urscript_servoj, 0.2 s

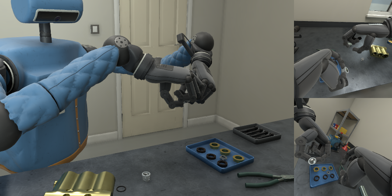R joints 90 42 -62 112 -133 72 -120, 623 -126 162, 33 23 -92, 92 13 36, 6, tips 17 30 108, 25 62 109, 6 44 75, -13 40 66. L joints 90 12 -54 67 90 -80 26, 596 -33 140, -46 -40 -79, -78 61 14, 4, tips 18 -30 108, 25 -55 109, 6 -45 63, -14 -43 56. Torso joints 270. Camera 757 -779 365, -34 90 -27, 94 35 0
servoj([1.5744, 0.7298, -1.0881, 1.9582, -2.3168, 1.2636, -2.0902]) # right
rq_move(239) # right
set_thumb([0.017, 0.030, 0.108]) # right
set_index([0.025, 0.062, 0.109]) # right
set_middle([0.006, 0.044, 0.075]) # right
set_ring([-0.013, 0.040, 0.066]) # right
servoj([1.5665, 0.2157, -0.9357, 1.1712, 1.5773, -1.3907, 0.4592]) # left
rq_move(244) # left
set_thumb([0.018, -0.030, 0.108]) # left
set_index([0.025, -0.055, 0.109]) # left
set_middle([0.006, -0.045, 0.063]) # left
set_ring([-0.014, -0.043, 0.056]) # left
set_torso([0.270])

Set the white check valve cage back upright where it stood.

servoj([1.4923, 0.8924, -1.0160, 2.1476, -2.3411, 1.1187, -2.0569]) # right
set_ring([-0.013, 0.041, 0.065]) # right
servoj([1.5850, 0.1611, -1.0748, 1.2828, 1.4192, -1.3007, 0.5656]) # left
rq_move(255) # left
set_thumb([0.021, -0.040, 0.104]) # left
set_index([0.024, -0.045, 0.103]) # left
set_ring([-0.013, -0.043, 0.057]) # left
